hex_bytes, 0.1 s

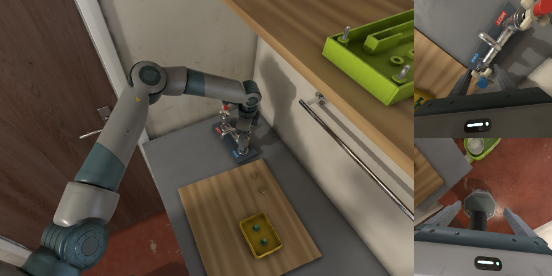R -136 629 -160, 0 100 0, -36 0 -93, 128. L 111 864 643, 0 100 0, 33 0 94, 66. Camera 956, -4 79 61, 100 5 0

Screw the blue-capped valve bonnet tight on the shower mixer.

800800800800800800000800800800800800800CB7
